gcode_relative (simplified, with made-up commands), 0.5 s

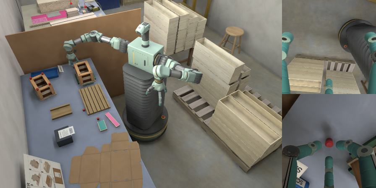R 270 -758 47, 0 0 -100, 23 97 0, 33, tips 0 -25 147, 21 12 147, -21 12 146. L 381 352 320, 0 0 -100, 24 -97 0, 142, tips 0 82 147, 71 -41 147, -71 -41 147. Base. Camera 1334 869 1444, -57 -40 -72, -57 82 0

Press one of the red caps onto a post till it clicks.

T1 G91 G1 X0.4 Y-0.4 Z-23.1 A0.0 B0.0 C0.0 S33.2
